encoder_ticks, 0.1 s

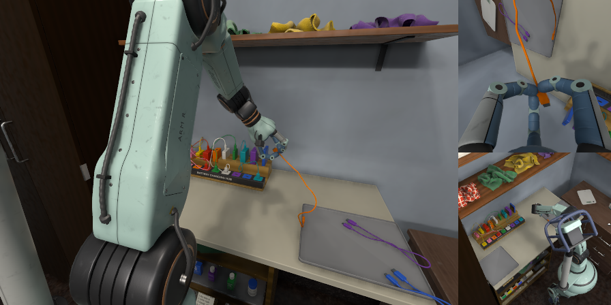R joints -6 14 108 -54 50 -28, 518 -103 269, 30 -59 -75, 43 78 -44, 5, tips 0 -2 132, 13 7 132, -13 6 132. Torso joints 309. Base. Camera -150 -185 551, 85 35 -40, 38 -93 0
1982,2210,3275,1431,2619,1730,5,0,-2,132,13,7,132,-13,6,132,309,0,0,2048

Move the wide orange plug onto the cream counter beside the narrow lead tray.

1909,2179,3314,1355,2601,1681,0,0,3,128,4,2,126,-4,2,127,309,0,0,2048
